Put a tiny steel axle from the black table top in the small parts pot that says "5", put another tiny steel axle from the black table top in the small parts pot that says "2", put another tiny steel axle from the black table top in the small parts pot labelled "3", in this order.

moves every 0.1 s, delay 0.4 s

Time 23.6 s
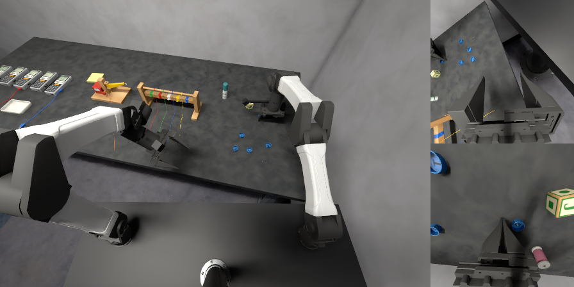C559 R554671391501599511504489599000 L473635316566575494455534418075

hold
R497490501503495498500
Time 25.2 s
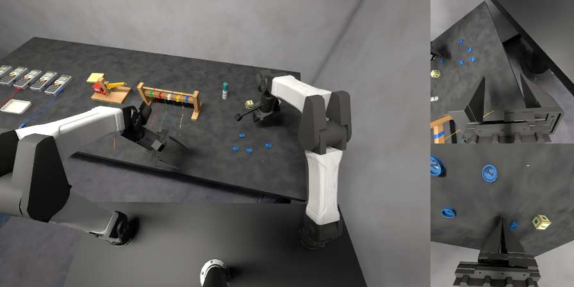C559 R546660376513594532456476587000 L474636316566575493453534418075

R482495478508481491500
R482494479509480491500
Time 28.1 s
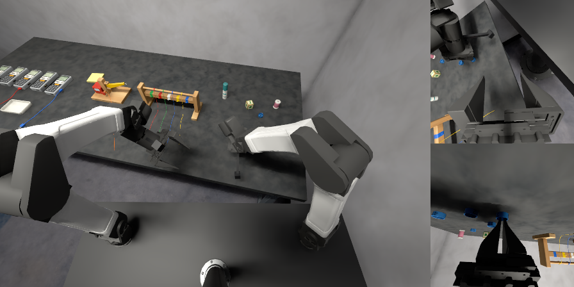C559 R518667348501573568400496505005 L473635316566575494455534418075

R498465500504500502535
R504462491
R512463479503501500500
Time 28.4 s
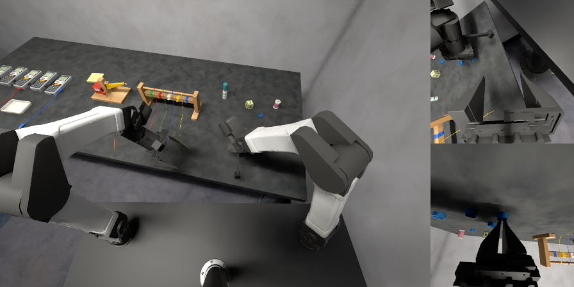C559 R518667348501573568400496505005 L473635316566575494455534418075

R522468465503501500500
R530479455502501499500
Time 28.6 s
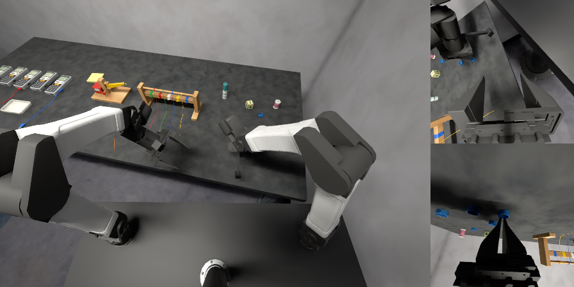C559 R520665346502573568400497507005 L474636316566575493453534418075

R530489457502501499500
R524496467
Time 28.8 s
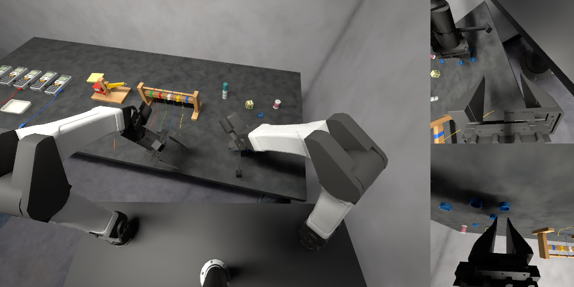C559 R521659345501572569400496507031 L474636316566575493453534418075

R513499481
R507500491501500500500
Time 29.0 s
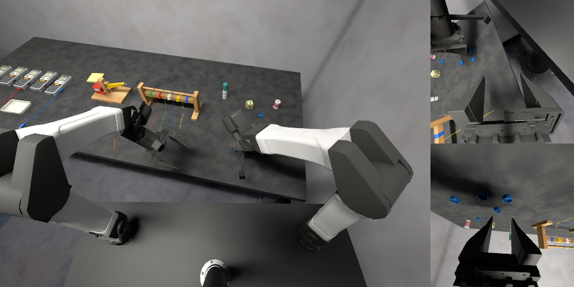C559 R523652340501571571400495507040 L474636316566575493453534418075

R503499497
hold
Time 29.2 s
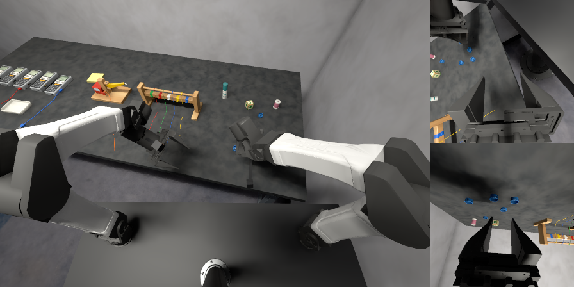C559 R527648332501570571400495506040 L473635316566575494455534418075

hold
hold
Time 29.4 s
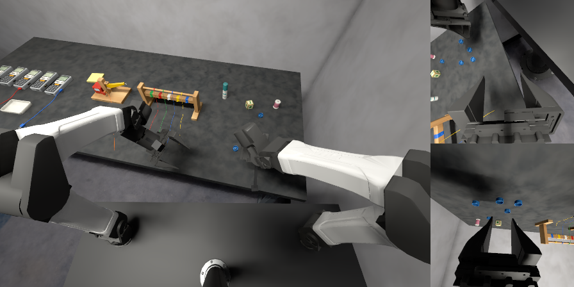C559 R530648328501570572400495506040 L473635316566575494455534418075

hold
hold
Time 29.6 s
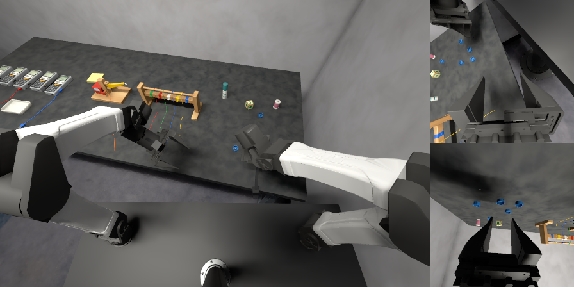C559 R530648328501570572400495506040 L473635316566575494455534418075

hold
hold
